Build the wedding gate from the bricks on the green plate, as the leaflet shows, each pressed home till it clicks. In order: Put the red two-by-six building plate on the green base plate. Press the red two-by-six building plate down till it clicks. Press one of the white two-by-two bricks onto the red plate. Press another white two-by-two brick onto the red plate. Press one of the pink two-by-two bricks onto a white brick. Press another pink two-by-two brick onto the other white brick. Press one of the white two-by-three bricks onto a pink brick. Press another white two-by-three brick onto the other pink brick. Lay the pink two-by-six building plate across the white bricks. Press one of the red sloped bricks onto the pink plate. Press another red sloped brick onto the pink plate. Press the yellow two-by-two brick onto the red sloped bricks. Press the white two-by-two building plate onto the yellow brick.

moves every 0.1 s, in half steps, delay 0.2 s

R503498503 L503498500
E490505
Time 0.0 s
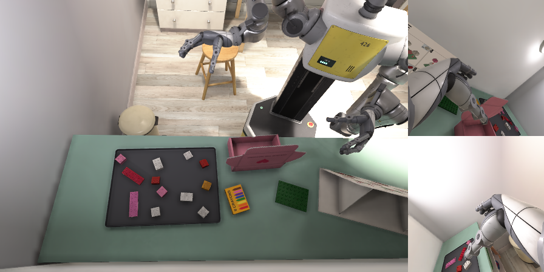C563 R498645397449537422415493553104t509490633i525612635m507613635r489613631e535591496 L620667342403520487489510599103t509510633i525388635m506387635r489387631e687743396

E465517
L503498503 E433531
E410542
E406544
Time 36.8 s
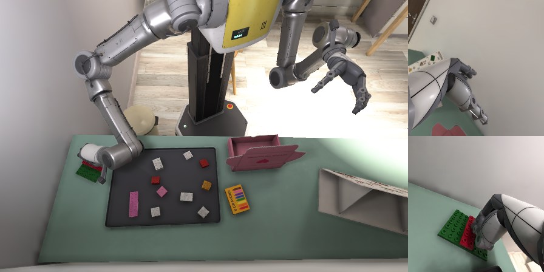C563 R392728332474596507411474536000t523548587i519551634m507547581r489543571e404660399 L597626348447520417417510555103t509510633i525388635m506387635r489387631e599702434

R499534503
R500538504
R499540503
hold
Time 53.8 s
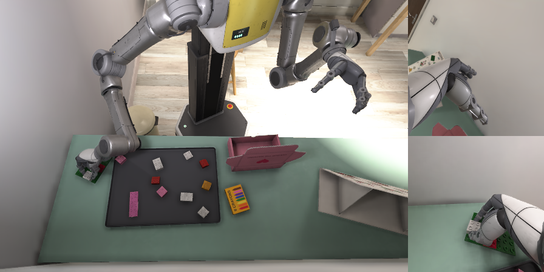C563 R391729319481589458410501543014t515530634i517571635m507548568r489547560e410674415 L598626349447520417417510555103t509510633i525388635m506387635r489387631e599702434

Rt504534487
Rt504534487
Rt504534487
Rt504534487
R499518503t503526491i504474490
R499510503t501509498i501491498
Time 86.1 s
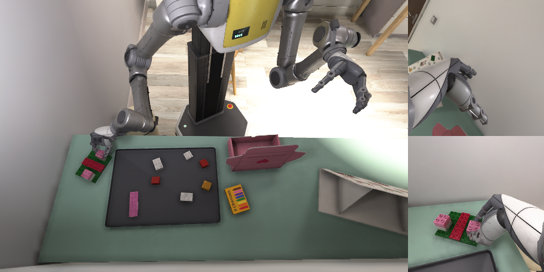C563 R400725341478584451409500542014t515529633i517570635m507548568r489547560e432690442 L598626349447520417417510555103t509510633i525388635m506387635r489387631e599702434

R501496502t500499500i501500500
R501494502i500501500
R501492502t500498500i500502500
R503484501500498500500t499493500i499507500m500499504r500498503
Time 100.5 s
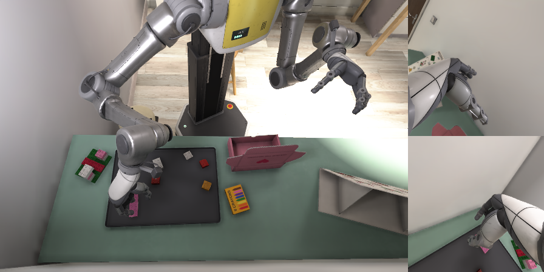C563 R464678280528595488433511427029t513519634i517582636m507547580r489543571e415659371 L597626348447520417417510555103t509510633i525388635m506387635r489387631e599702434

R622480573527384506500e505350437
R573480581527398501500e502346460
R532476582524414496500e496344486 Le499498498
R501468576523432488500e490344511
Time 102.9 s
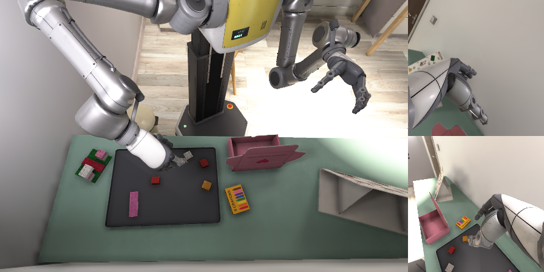C563 R485652312539587531562500421029t513519634i517582636m507547580r489543571e407574384 L597626349447520417417510555103t509510633i525388635m506387635r489387631e599702434

R548572455493518505500
R539572461495520504500
R529568472496520502500
R518566477496520500500
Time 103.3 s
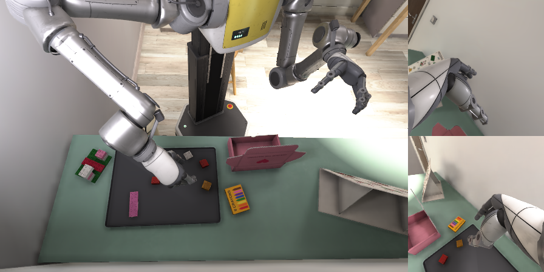C563 R494665303538589525554501416028t514520634i517582636m507547580r489543571e410580371 L597626348447520417417510555103t509510633i525388635m506387635r489387631e599702434

R505566487497520499500
R493564499498522496500
R484564507500522496500
R476560515500524496500
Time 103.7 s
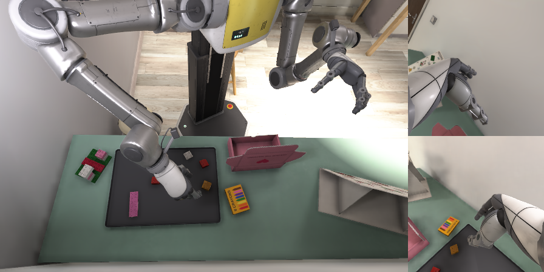C563 R498679297540590519542501409028t514520634i517582636m507547580r489543571e411591363 L597626348447520418417510555103t509510633i525388635m506387635r489387631e599702434

R471550519500524496500e471566528
R466544526500526496500e466564541
R463544534499528494500e465560548
R457542541499534494500e463562560 Le498500501
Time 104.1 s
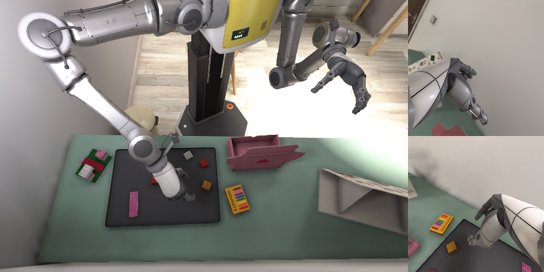C563 R494691299545589513527500404028t514520634i517582636m507547580r489543571e407602366 L597626348447520418417510555103t509510633i525388635m506387635r489387631e599702434

R453542547500538496500
R454538549500540496500
R457532547500540496500
R460528548500538496500
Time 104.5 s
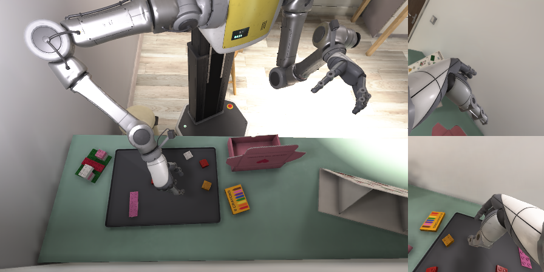C563 R486700306550587502504500400028t514520634i517582636m507547580r489543571e399614378 L597626348447520418417510555103t509510633i525388635m506387635r489387631e599702434

R462526547499538498500
R464524547499540498500e489552564
R467520543499540498500
R470518542500538500500
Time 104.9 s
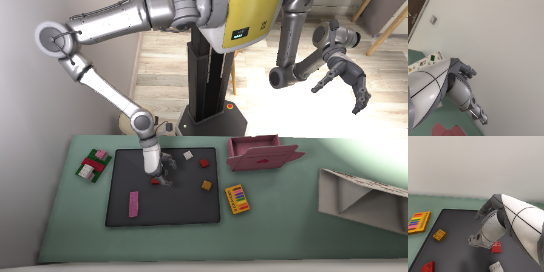C563 R477706314551585488476500403028t514520634i517582636m507547580r489543571e394626393 L597626348447520418417510555103t509510633i525388635m506387635r489387631e599702434

R472518541500538500500
R474516540500538500500
R475516537500540500500e510554542
R476514535501540502500e513552534
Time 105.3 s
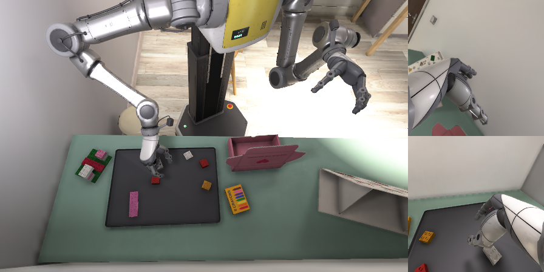C563 R470710322546585474450500413028t514520634i517582636m507547580r489543571e393637405 L597626348447520418417510555103t509510633i525388635m506387635r489387631e599702434

R480516533501540502500e516556530
R481516530501538502500
R481516530501538502500
R482518528503538501500
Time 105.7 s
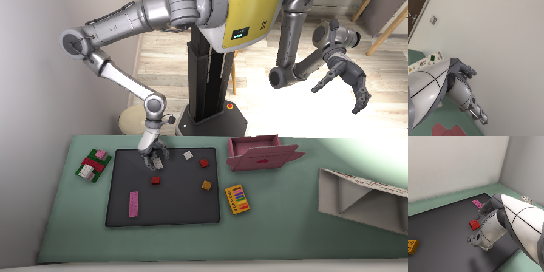C563 R464714328537585462428500431028t514520634i517582636m507547580r489543571e396647414 L597626348447520418417510555103t509510633i525388635m506387635r489387631e599702434

R486522524503534501500
R491524519500530500500e539570533
R493524514500522500500e540562535
R496524511501514502500
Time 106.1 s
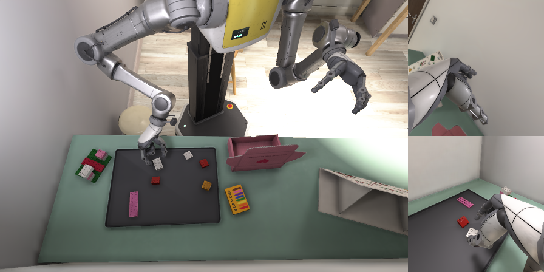C563 R459718333525586455412500452028t514520634i517582636m507547580r489543571e401660420 L597626349447520417417510555103t509510633i525388635m506387635r489387631e599702434

R498518505501506502500
hold
hold
hold
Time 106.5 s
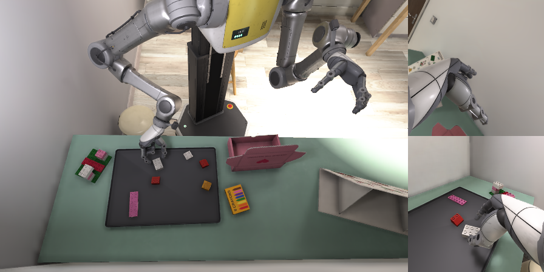C563 R458723335519586452407500462028t514520634i517582636m507547580r489543571e407669425 L597626349447520417417510555103t509510633i525388635m506387635r489387631e599702434

R499512503t500501500i499498500
R498528501t501504501i500495500
R499532503i500495500
R501528502t501504500i500494500
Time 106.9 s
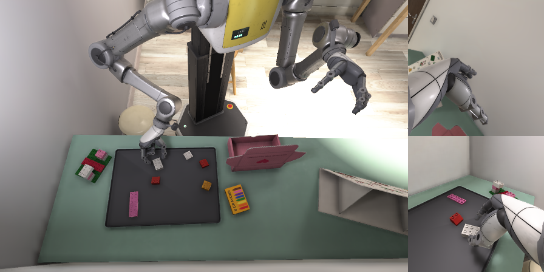C563 R458725335519586453407500462027t514520634i516581636m507547580r489543571e407670426 L597626348447520417417510555103t509510633i525388635m506387635r489387631e599702434

R501518502t501505500i500495500e504504498
R501510502t501505500i500494500e500500496
Rt501504500i500494500
Rt501505500i500494500
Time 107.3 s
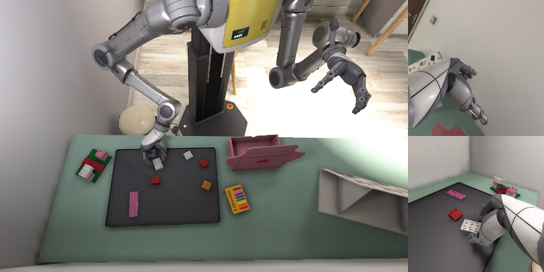C563 R458730335519586452407500462019t514526634i517574636m507547580r489543571e409672427 L597626348447520417417510555103t509510633i525388635m506387635r489387631e599702434

Rt501507498i501492498
Rt502521494i503480493m500500497r500501497
R501496502t503532488i505469487r500500497
R501486502t504535486i505467485m500500496r500500497
R496474502498504501500t504536486i506467485m500500497r500500497
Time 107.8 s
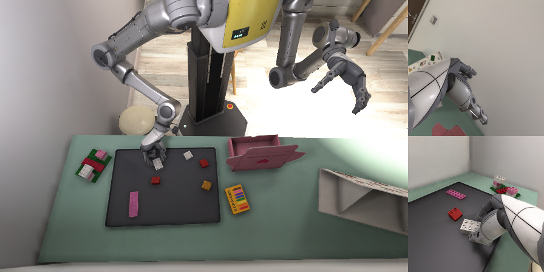C563 R458731335519586453407500462015t515528634i517571636m507547580r489543571e409672426 L597626348447520417417510555103t509510633i525388635m506387635r489387631e599702434

R483458505498512501500t504535486m500500497r500500497
R467450506500520500500t503535486i505466485m500500497r500500497
R447460508500528500500t504535486m500500497r500501497e508508529
R431476511500534500500t503535486m500500497r500501497e517516538
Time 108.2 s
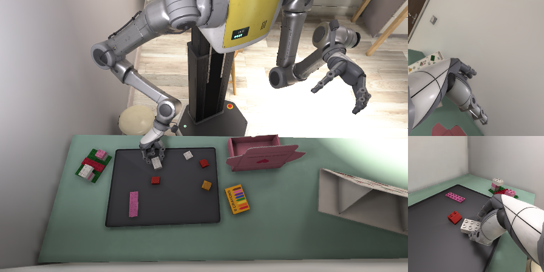C563 R456726335518586451406500465013t515529634i516570635m507547575r489544566e409671427 L597626348447520417417510555103t509510633i525388635m506387635r489387631e599702434

R414488514500538500500t504535486m500500497r500501497e512510538
R407490513500538500500t503535486m500500497r500501497e507504532
R400486511500538500500t503535486m500501497e521516537
R398482512501538502500t504535486r500501499e519516533
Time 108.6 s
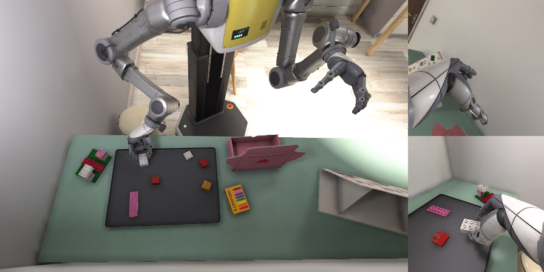C563 R442720337507586449401501487013t515530634i518571636m507547571r489544563e410672434 L597626349447520418417510555103t509510633i525388635m506387635r489387631e599702434

R400478516501538502500t504535486m500501498r500502499e511508519
R404478514499538503500t504535486m500501499e502500505
R411480511498538501500t504535486e503504497
R419486510500536500500t504535486e504508489
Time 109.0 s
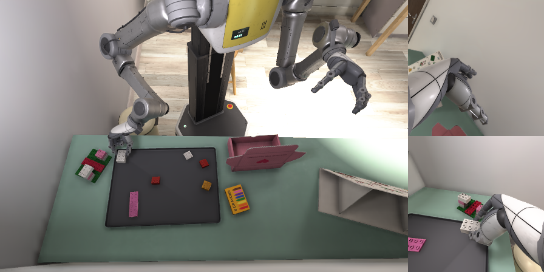C563 R421717339495586450401501512014t515530634i518571636m507548568r489546560e413674440 L597626349447520418417510555103t509510633i525388635m506387635r489387631e599702434

R433498508501532502500t504535486e505512487
R450506507501526502500t504535486e507512486
R469514505501516502500t504535486
R485516505500508500500t504535486
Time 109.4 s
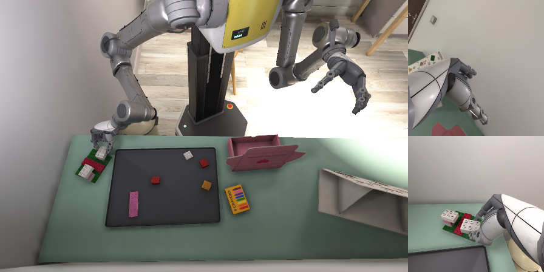C563 R404715341483586452407502536014t515530634i518571636m507549568r489547560e413674439 L597626348447520418417510555103t509510633i525388635m506387635r489387631e599702434

R495510502t504535486
R501502502t504535486
Rt504535486
Rt504535486
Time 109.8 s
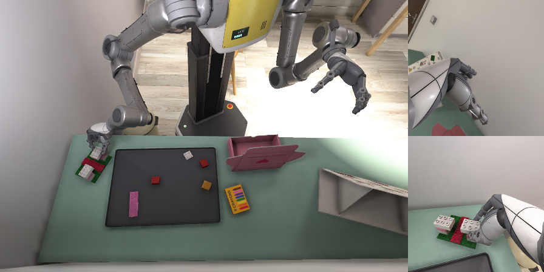C563 R400718341479586454410501543014t515530634i518571636m507549568r489547560e415676438 L597626348447520418417510555103t509510633i525388635m506387635r489387631e599702434

Rt504535486
R501502502498504501500t504535486
R501506502498506501500t504535486e519522498
R501508502t505535486e524528500
R501508502t505535486e521522504
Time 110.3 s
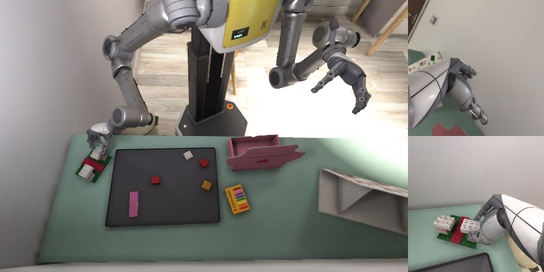C563 R400718341479586454410501544014t515530634i518571636m507549568r489547560e415677438 L597626348447520417417510555103t509510633i525388635m506387635r489387631e599702434

Rt505535486e512512503
Rt505534486
Rt505534486
Rt505534486
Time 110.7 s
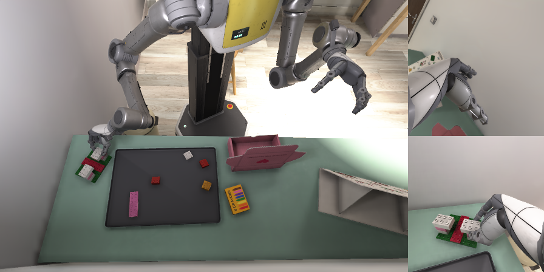C563 R400720341478586454411501545014t515530634i518571636m507549568r489547560e419681438 L597626348447520417417510555103t509510633i525388635m506387635r489387631e599702434

R499502503t505534487
R499506503t505534487
R500510504t505534487
R500516504t505535486
R499520503t505534486
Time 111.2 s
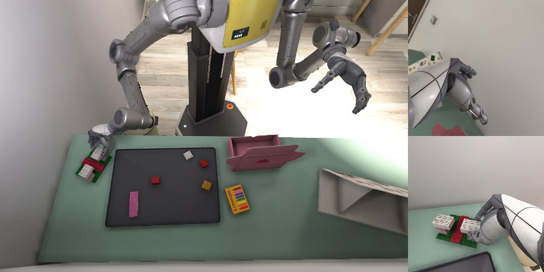C563 R400720341477586454411501545014t515530634i518571635m507549568r489547560e419681438 L597626349447520417417510555103t509510633i525388635m506387635r489387631e599702434

R501520502t505534487
R499520503t505534487
R499520503501500497500t504534487
R499520503t504534487
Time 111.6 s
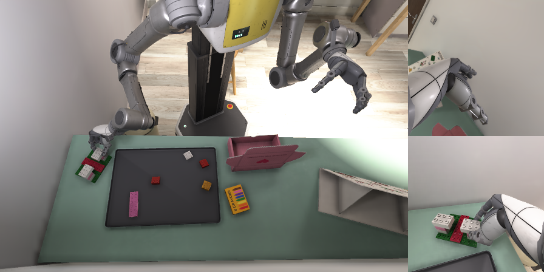C563 R400721341477585453411501546014t515530634i519571636m507549568r489547560e420682438 L598626349447520417417510555103t509510633i525388635m506387635r489387631e599702434

Rt504534487
Rt504534487
R499518503t502526491i502473490
R499510503t501509498i500491498
R499502503t500499500i501500500
R499498503i501501500
R501496502
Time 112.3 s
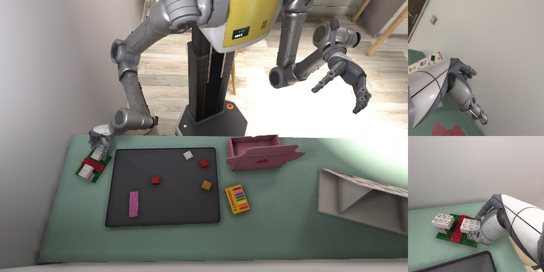C563 R400721341477585453411502546014t515530634i518571636m507549568r489547560e420682439 L598626349447520417417510555103t509510633i525388635m506387635r489387631e599702434

Rt500500499i500501500
R502494504t500498500i501502500
R501488502t499494500i500507500m500499504r500498503
R501482502t499491500i499510499m500499506r500499505e489490496
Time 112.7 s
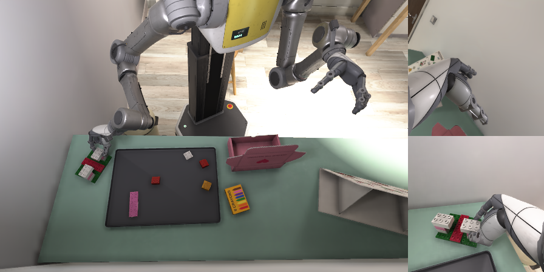C563 R400721341478586454411502546018t515527634i519573636m507549568r489547560e420682439 L597626348447520418417510555103t509510633i525388635m506387635r489387631e599702434

R503472497500496500500t499493500i498507499m500500506r500499507
R505464491500494500500i498503500m500500507r500499506
R506468489498494501500m500500506r500499505
R506480489498494501500m500499505r500498504
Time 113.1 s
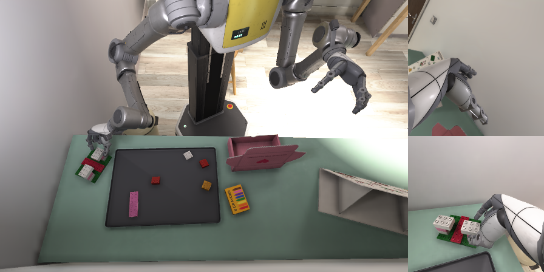C563 R400718341478586454411502545029t514520634i518582635m507548573r489546565e419680438 L597626348447520417417510555103t509510633i525388635m506387635r489387631e599702434

R504490494t500501500
Rr500499502
Rm500500501
hold
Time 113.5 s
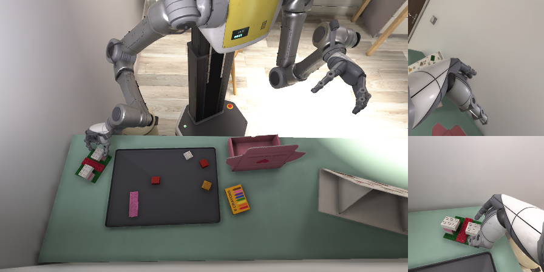C563 R401713338480586452409502541030t513519634i517582636m507547579r489544570e417679437 L597626348447520417417510555103t509510633i525388635m506387635r489387631e599702434

hold
Rt499497501i499504501
Rt498488502i499514501
Rt496478501i499520500
Rt496477499i500524498
Rt498482497
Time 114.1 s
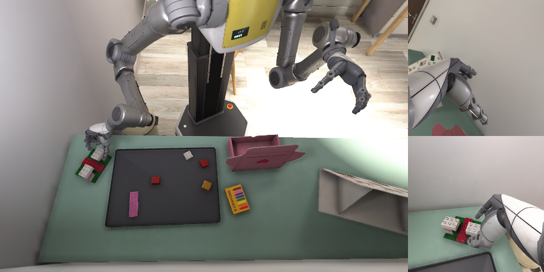C563 R401713338480585452409502541041t512512635i516591637m507547580r489543571e417679437 L597626348447520417417510555103t509510633i525388635m506387635r489387631e599702434

Ri501509498
hold
hold
R505498498500498500500t501505501i500498501
